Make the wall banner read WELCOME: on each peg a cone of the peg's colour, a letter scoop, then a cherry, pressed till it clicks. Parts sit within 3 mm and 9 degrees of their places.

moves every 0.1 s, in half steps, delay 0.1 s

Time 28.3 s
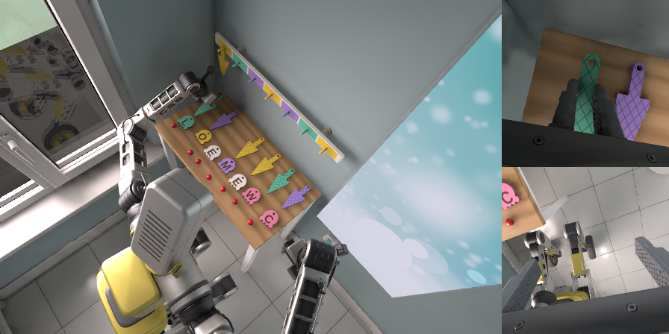C564 R552726280500600500555500416110e529693215 L486779459541584537566501425018e412768407

L502454480522502473500
L506450478524502472500e415346449
L508438474530502464500e435360439
L503432475534500459500
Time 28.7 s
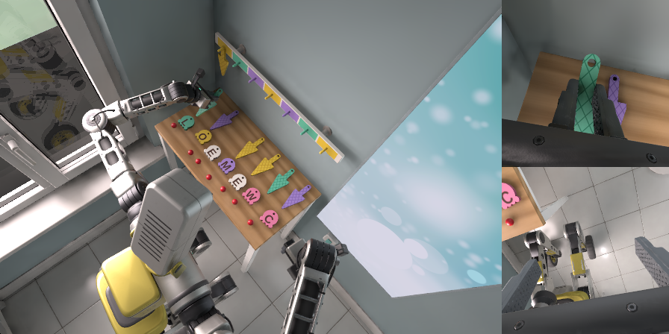C564 R552726280500600500555500416110e529693215 L487768454557565550565501424018e392743399

L505430474534500456500
L511428471535500457500
L516426472537500456500
L520422474537500456500
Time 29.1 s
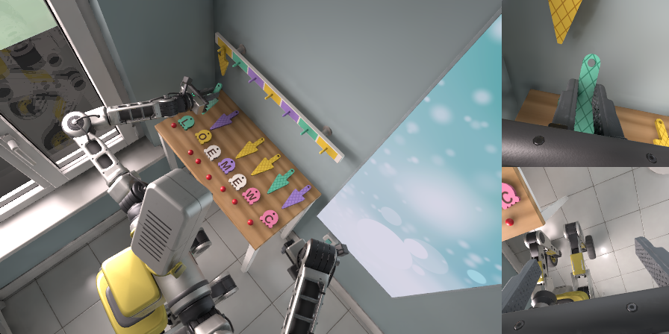C564 R552726280500600500555500416110e529693215 L488753448572530563565501424018e382733389

L524414476538500455500
L528408478538500455500
L534410489535502457500
L534420499530502464500
